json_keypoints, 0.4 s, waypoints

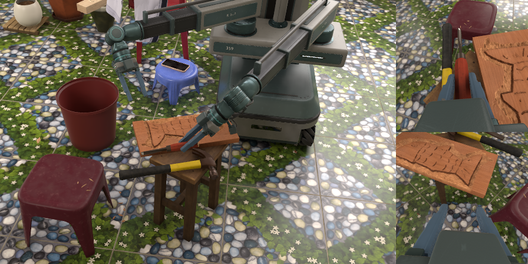R 552 -532 424, 54 46 -71, 65 -76 0, 52. L 794 -323 421, 22 -66 -72, -95 -31 0, 24. Camera 1897 -202 1424, -76 -5 -65, -11 99 5
{"right": {"points": [487.7, -587.5, 509.0, 528.6, -504.8, 424.1, 575.6, -559.8, 424.1]}, "left": {"points": [767.4, -244.1, 507.7, 773.0, -330.0, 421.2, 815.1, -316.0, 421.4]}}

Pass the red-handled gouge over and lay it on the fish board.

{"right": {"points": [591.4, -507.4, 508.8, 598.5, -415.5, 423.9, 662.7, -449.0, 424.0]}, "left": {"points": [748.7, -145.7, 508.7, 738.6, -230.9, 424.2, 758.6, -231.0, 424.3]}}
